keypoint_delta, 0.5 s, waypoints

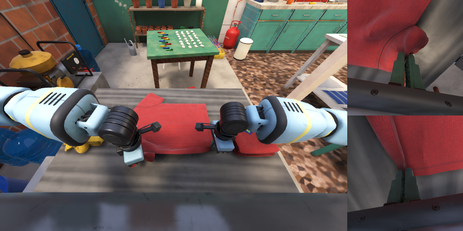R 172 476 198, 0 100 -1, -2 1 100, 4. L -126 435 148, -1 100 1, 33 1 -94, 5. Base. Head 0 52. Camera 505, 0 79 61, 100 0 0

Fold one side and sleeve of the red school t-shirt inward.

R499490519501500499501501490 L500469549496499488504500499 B500500500
